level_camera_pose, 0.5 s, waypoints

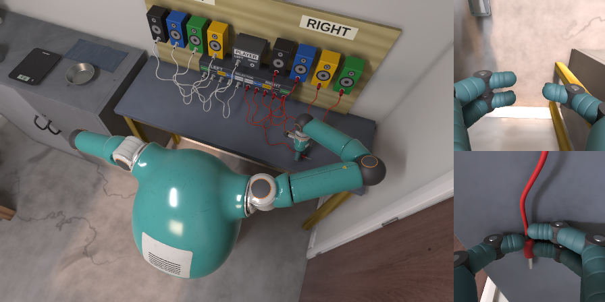R 336 1114 559, 16 98 -9, 49 0 87, 4, tips 0 -13 129, 12 6 130, -12 10 131. L -375 1440 611, -1 100 0, -93 0 36, 26, tips 0 22 130, 12 -21 131, -12 -21 131. Base. Camera 1978, 1 89 46, 100 -1 0
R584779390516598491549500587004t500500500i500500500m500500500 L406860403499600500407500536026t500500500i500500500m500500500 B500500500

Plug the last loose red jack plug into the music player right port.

R578765388517598492543500590000t500510494i500491495m500490495 Lm500499500
